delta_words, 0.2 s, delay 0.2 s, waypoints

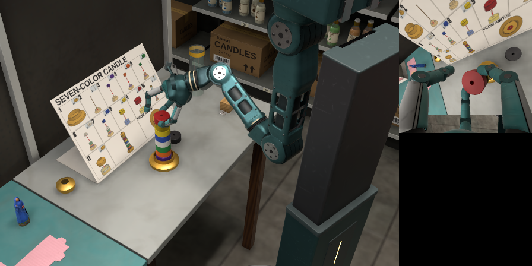R -117 911 1176, -57 82 6, 82 57 3, 53, tips 0 -34 153, 30 17 153, -30 18 153. Base. Camera 1114, 1 64 77, 100 -1 0

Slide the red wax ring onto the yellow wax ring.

R down 22 tipaway 0 close 13t500492500i494496496m507496496 B500500500
